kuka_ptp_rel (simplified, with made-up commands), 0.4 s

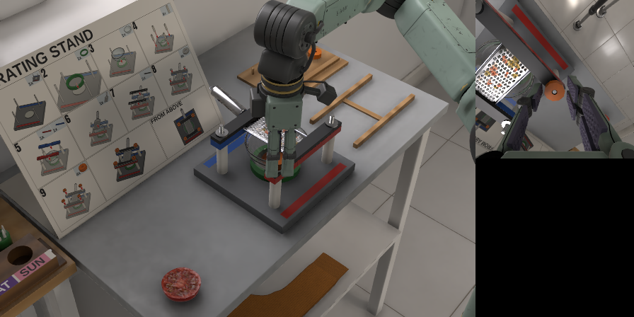R joints 10 105 -68 121 -66 100 -129, 446 303 139, 0 0 -100, -91 42 0, 40. Torso joints 583. Base. Camera -204 772 882, 63 -38 -68, -51 -86 0

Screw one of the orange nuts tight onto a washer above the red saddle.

PTP_REL {A1 1.99, A2 4.90, A3 -2.37, A4 0.02, A5 2.69, A6 -4.76, A7 8.68}
GRIP(21.2)
